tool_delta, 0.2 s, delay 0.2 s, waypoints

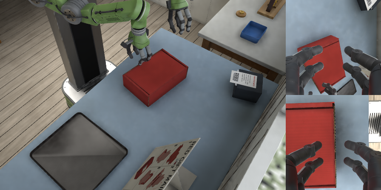R -13 845 848, 0 100 0, -68 0 73, 41, tips 19 -28 146, 18 29 147, -18 28 147, -18 -29 147. L 176 755 936, 21 87 -44, 41 -49 -77, 39, tips 18 27 146, 18 -28 147, -18 -27 147, -18 27 147. Base. Camera 976, 1 80 60, 100 -1 0

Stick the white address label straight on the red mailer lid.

R510489500500500500492t500505500i500495500m500495500r500506500 L531534541489513487492t500496500i500505500m500505500r500495500 B500500500
